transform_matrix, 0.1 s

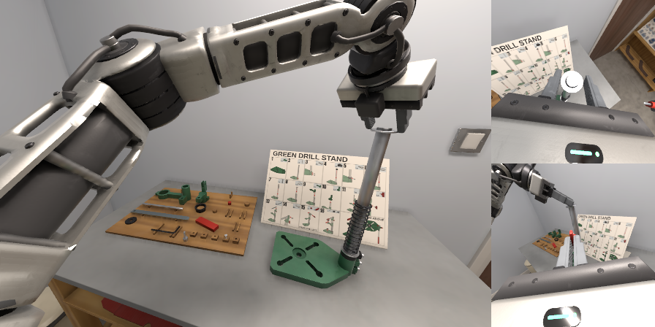R 411 -276 369, 60 80 -3, 80 -60 0, 5. L 543 -95 411, 65 -41 -64, -55 -83 -2, 43. Base. Head 22 20. Camera 126 35 449, 87 36 -34, 38 -92 0
right matrix: 0.017 0.802 0.597 0.411 0.029 -0.597 0.802 -0.276 0.999 0.003 -0.033 0.369; gripper: 0.005
left matrix: 0.526 -0.553 0.646 0.543 -0.366 -0.833 -0.414 -0.095 0.767 -0.019 -0.641 0.411; gripper: 0.043
base: 0.000 0.000 0.000
head: 0.391 0.351

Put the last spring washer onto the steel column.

right matrix: 0.015 0.803 0.596 0.411 0.030 -0.597 0.802 -0.276 0.999 0.006 -0.033 0.369; gripper: 0.000
left matrix: 0.526 -0.553 0.646 0.543 -0.366 -0.833 -0.414 -0.095 0.768 -0.018 -0.641 0.408; gripper: 0.033
